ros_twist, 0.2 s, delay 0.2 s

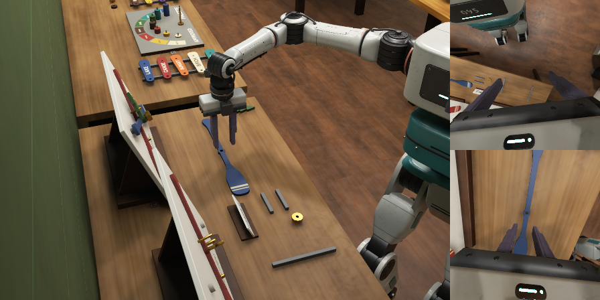R 434 -532 71, 0 0 -100, -91 41 0, 41. L 350 130 434, 0 0 -100, 0 100 0, 128. Base. Camera 1249 396 997, -52 -59 -61, -74 68 -3

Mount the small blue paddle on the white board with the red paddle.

right_twist: {linear: {x: -0.003, y: -0.003, z: -0.058}, angular: {x: 0.00, y: 0.00, z: 0.00}}
right_gripper: {position: 0.041}
left_twist: {linear: {x: 0.000, y: 0.000, z: 0.000}, angular: {x: 0.00, y: 0.00, z: 0.00}}
left_gripper: {position: 0.128}
cmd_vel: {linear: {x: 0.000, y: 0.000}, angular: {z: 0.00}}
